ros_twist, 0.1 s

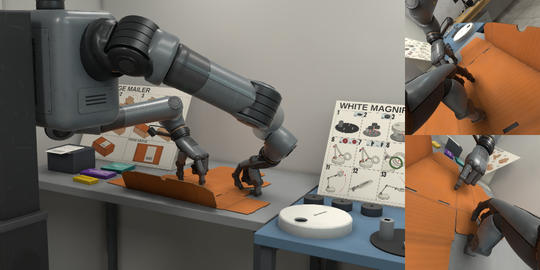R 628 -143 3, 8 15 -99, 34 92 17, 18, tips 17 22 107, 26 70 109, 6 44 75, -13 40 67. L 578 28 19, 1 0 -100, -1 100 0, 48, tips 17 -3 124, 28 -90 125, 6 -44 75, -13 -40 67. Base. Camera -765 -1060 494, 77 60 -19, 62 -79 1

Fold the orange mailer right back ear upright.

right_twist: {linear: {x: 0.006, y: -0.068, z: 0.038}, angular: {x: 0.00, y: 0.00, z: 0.00}}
right_gripper: {position: 0.017}
right_thumb: {thumb_x: 0.000, thumb_y: 0.000, thumb_z: 0.000}
right_index: {index_x: 0.000, index_y: 0.000, index_z: 0.000}
right_middle: {middle_x: 0.000, middle_y: 0.000, middle_z: 0.000}
right_ring: {ring_x: 0.000, ring_y: 0.000, ring_z: 0.000}
left_twist: {linear: {x: 0.000, y: 0.000, z: 0.000}, angular: {x: 0.00, y: 0.00, z: 0.00}}
left_gripper: {position: 0.048}
left_thumb: {thumb_x: 0.000, thumb_y: 0.000, thumb_z: 0.000}
left_index: {index_x: 0.000, index_y: 0.000, index_z: 0.000}
left_middle: {middle_x: 0.000, middle_y: 0.000, middle_z: 0.000}
left_ring: {ring_x: 0.000, ring_y: 0.000, ring_z: 0.000}
cmd_vel: {linear: {x: 0.000, y: 0.000}, angular: {z: 0.00}}
